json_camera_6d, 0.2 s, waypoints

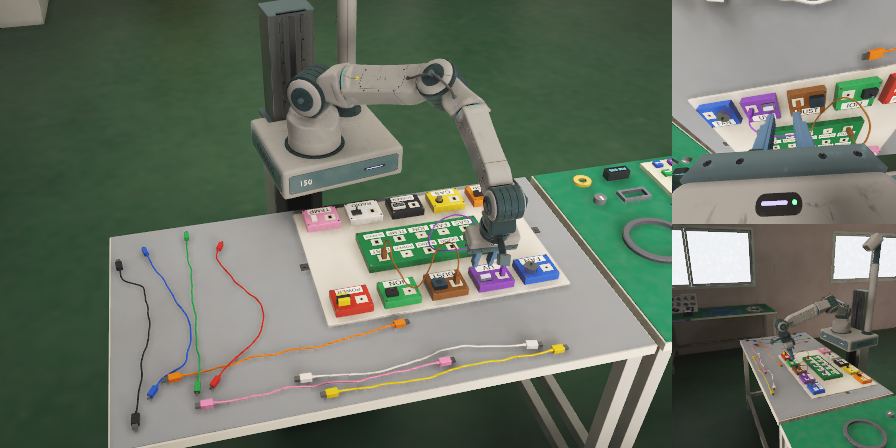R 335 84 1659, -4 56 83, -99 10 -11, 25. Base. Camera 1241, 0 -79 -62
{"arm": {"position": [0.335, 0.084, 1.659], "rotation": [0.143, 0.820, -0.554, -0.989, 0.097, -0.111], "gripper": 0.025}, "base": [0.000, 0.000, 0.000]}

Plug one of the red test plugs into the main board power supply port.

{"arm": {"position": [0.236, 0.098, 1.630], "rotation": [0.044, 0.695, -0.718, -0.999, 0.031, -0.032], "gripper": 0.025}, "base": [0.000, 0.000, 0.000]}
